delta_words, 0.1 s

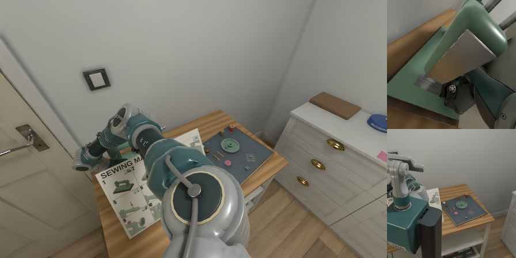R -334 708 435, -1 100 -2, 88 2 48, 7, tips 18 30 107, 18 61 108, 6 44 66, -10 42 58, -21 41 53. Base. Head -80 43. Camera 752, 0 68 73, 100 0 0

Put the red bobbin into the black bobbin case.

R down 1 close 4t499501499i502495497m500500500r500500500l500500500 B500500500
